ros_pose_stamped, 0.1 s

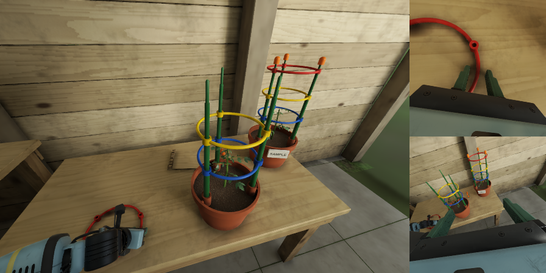R 235 -396 1315, 88 21 -43, 24 -97 2, 110. L 457 303 676, 57 5 -82, 10 -100 0, 36. Base. Head 9 33. Camera 217 13 1286, 83 13 -55, 15 -99 0
right_pose: {position: {x: 0.2348, y: -0.3955, z: 1.3147}, orientation: {x: -0.839, y: -0.106, z: -0.531, w: 0.056}}
right_gripper: {position: 0.1100}
left_pose: {position: {x: 0.4566, y: 0.3025, z: 0.6756}, orientation: {x: -0.953, y: -0.046, z: -0.300, w: 0.014}}
left_gripper: {position: 0.0358}
base: {forward: 0.0000, left: 0.0000, turn_left: 0.000}
head: {pan: 0.151, tilt: 0.577}

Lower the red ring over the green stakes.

right_pose: {position: {x: 0.2351, y: -0.3955, z: 1.3146}, orientation: {x: -0.839, y: -0.106, z: -0.531, w: 0.056}}
left_pose: {position: {x: 0.4566, y: 0.3025, z: 0.6746}, orientation: {x: -0.953, y: -0.046, z: -0.300, w: 0.013}}
left_gripper: {position: 0.0000}
base: {forward: 0.0000, left: 0.0001, turn_left: 0.000}
